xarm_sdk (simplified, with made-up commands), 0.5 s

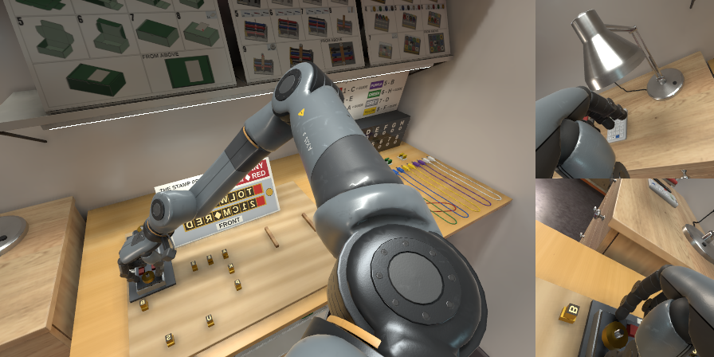R 552 -141 936, 0 0 -100, 67 74 0, 21, tips 17 20 123, 26 72 125, 6 43 72, -13 40 64. L 569 209 1302, 0 0 -100, -100 0 0, 96, tips 17 13 122, 29 -106 123, 6 -107 125, -18 -107 121. Base. Head -51 38. Camera 105 -67 1494, 50 -62 -61, -78 -63 0
right.set_servo_cartesian([552.1, -141.1, 936.3, -179.9, 0.1, 138.1])
right.set_gripper_position(183)
right.move_thumb(16.6, 20.4, 123.4)
right.move_index(25.8, 71.9, 124.8)
right.move_middle(5.6, 43.3, 72.3)
right.move_ring(-13.1, 40.1, 64.1)
left.set_servo_cartesian([569.1, 208.6, 1302.3, 179.9, 0.0, -90.1])
left.set_gripper_position(850)
left.move_thumb(16.9, 12.6, 122.0)
left.move_index(29.1, -106.0, 123.5)
left.move_middle(5.6, -106.9, 124.6)
left.move_ring(-18.0, -107.0, 121.0)
base.move(0.0, 0.0, 0.0)
head.move(-50.9, 37.6)

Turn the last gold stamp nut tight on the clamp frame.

right.set_servo_cartesian([548.3, -140.1, 954.9, -180.0, -0.2, 168.4])
right.set_gripper_position(189)
right.move_thumb(16.5, 20.0, 123.5)
right.move_index(25.3, 71.2, 124.7)
right.move_middle(5.6, 44.1, 74.2)
right.move_ring(-13.2, 40.1, 66.4)
left.set_servo_cartesian([569.0, 208.6, 1302.2, 180.0, 0.0, -90.1])
head.move(-50.7, 37.6)
